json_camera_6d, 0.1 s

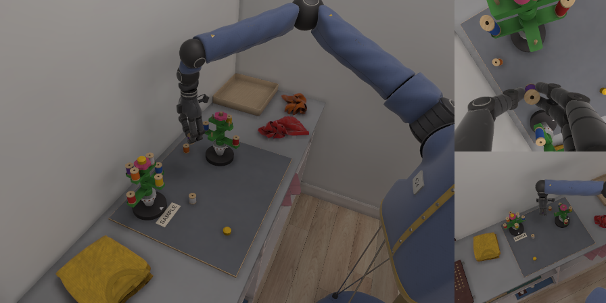R -144 -63 1272, -4 77 64, 58 54 -61, 16, tips 0 -20 176, 15 19 178, -15 19 177. Base. Camera 987, 4 -76 -65
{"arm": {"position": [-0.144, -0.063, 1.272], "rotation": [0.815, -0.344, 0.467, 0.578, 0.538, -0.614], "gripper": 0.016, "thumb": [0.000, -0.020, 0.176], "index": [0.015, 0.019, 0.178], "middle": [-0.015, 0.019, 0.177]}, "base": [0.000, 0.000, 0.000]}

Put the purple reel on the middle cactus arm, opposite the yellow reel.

{"arm": {"position": [-0.111, -0.098, 1.271], "rotation": [0.853, -0.311, 0.419, 0.521, 0.558, -0.646], "gripper": 0.002, "thumb": [0.000, -0.011, 0.172], "index": [0.015, 0.011, 0.175], "middle": [-0.015, 0.010, 0.175]}, "base": [0.000, 0.000, 0.000]}
